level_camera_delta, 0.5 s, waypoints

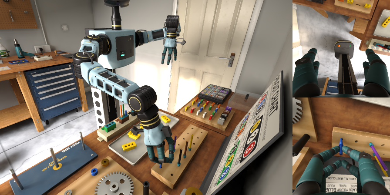R 71 406 348, 36 91 -19, 47 0 88, 2, tips 19 -9 131, 19 9 131, -19 6 126, -19 -5 125. L 152 221 963, 0 100 0, -48 0 -88, 112, tips 19 66 131, 19 -66 131, -19 -66 131, -19 66 131. Base. Camera 482, 1 46 89, 100 -2 0

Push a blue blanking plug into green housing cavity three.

R485443513500499500499t500507498i500488494m500484489r500516489 L500500500500500500500 B500500500
